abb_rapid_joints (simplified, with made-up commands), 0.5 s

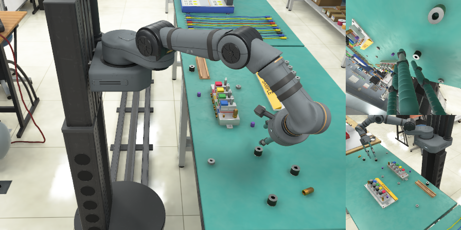R joints 42 2 69 58 -3 104 -97, 533 -241 75, 1 68 -74, 18 -72 -67, 49. Torso joints 807. Base. Camera 165 -1079 759, 5 81 -58, 100 -5 3
MoveAbsJ [41.7,1.9,69.3,57.6,-2.8,103.8,-97.3], v10, fine, tool0;
g_MoveTo 48.8;
Set_torso [807.3];
Set_base [0.0,0.0,0.0];

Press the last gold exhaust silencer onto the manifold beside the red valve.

MoveAbsJ [39.2,0.6,70.7,41.6,-14.7,95.3,-89.6], v300, fine, tool0;
Set_base [0.0,0.1,0.0];
